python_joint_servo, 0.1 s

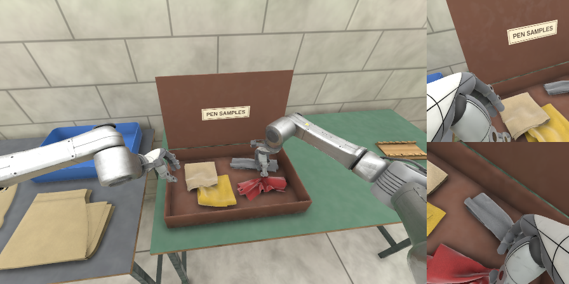R joints 41 49 -42 82 -121 79 -146, 595 -266 868, -46 5 -89, 89 -3 -46, 17, tips 16 28 122, 18 74 123, 7 47 80, -11 43 71. L joints 54 57 -59 121 -138 60 -91, 540 74 994, 0 -44 -90, -100 0 0, 35, tips 14 -25 134, 25 -76 135, 7 -76 135, -11 -44 72. Torso joints 806. Base. Camera 136 -10 1511, 72 -9 -69, -12 -99 0
right.servo_j([0.717, 0.863, -0.740, 1.427, -2.110, 1.381, -2.553])
right.gripper.move(0.017)
right.move_thumb(0.016, 0.028, 0.122)
right.move_index(0.018, 0.074, 0.123)
right.move_middle(0.007, 0.047, 0.080)
right.move_ring(-0.011, 0.043, 0.071)
left.servo_j([0.935, 0.990, -1.036, 2.113, -2.408, 1.046, -1.592])
left.gripper.move(0.035)
left.move_thumb(0.014, -0.025, 0.134)
left.move_index(0.025, -0.076, 0.135)
left.move_middle(0.007, -0.076, 0.135)
left.move_ring(-0.011, -0.044, 0.072)
torso.move(0.806)
base.move(0.000, 0.000, 0.000)

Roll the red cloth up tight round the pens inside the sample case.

right.servo_j([0.691, 0.912, -0.725, 1.550, -2.161, 1.337, -2.481])
right.move_middle(0.007, 0.047, 0.081)
left.move_thumb(0.015, -0.025, 0.134)
left.move_index(0.026, -0.076, 0.136)
left.move_ring(-0.011, -0.044, 0.071)
